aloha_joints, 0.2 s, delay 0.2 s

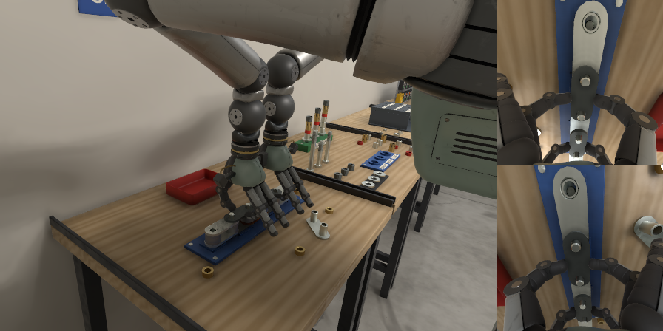R joints 99 17 -115 109 -66 1 0, 444 -56 45, 0 0 -100, -100 0 0, 28, tips 0 -26 128, 23 100 131, 0 19 129, -23 100 132. L joints 99 19 -116 111 -65 0 0, 442 65 44, 0 0 -100, 100 0 0, 29, tips 0 28 129, 23 -102 130, 0 -19 130, -23 -102 130. Torso joints 767. Base. Camera 54 580 415, 55 -75 -36, -79 -61 6
[1.735, 0.323, -2.029, 1.934, -1.138, 0.000, 0.008, 0.23, 0.000, 0.028, 0.129, 0.023, -0.102, 0.130, 0.000, -0.019, 0.130, -0.023, -0.102, 0.130, 1.728, 0.303, -2.016, 1.911, -1.147, 0.012, 0.008, 0.22, 0.000, -0.026, 0.128, 0.023, 0.100, 0.131, 0.000, 0.019, 0.129, -0.023, 0.100, 0.132, 0.767, 0.000, 0.000, 0.000]

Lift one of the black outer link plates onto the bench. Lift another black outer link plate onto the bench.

[1.767, 0.329, -2.021, 1.954, -1.146, 0.026, 0.021, 0.10, 0.000, 0.019, 0.127, 0.023, -0.092, 0.138, 0.000, -0.009, 0.126, -0.023, -0.092, 0.138, 1.749, 0.309, -1.998, 1.926, -1.164, 0.033, 0.018, 0.10, 0.000, -0.017, 0.126, 0.023, 0.089, 0.139, 0.000, 0.007, 0.125, -0.023, 0.087, 0.140, 0.769, 0.000, 0.000, 0.000]
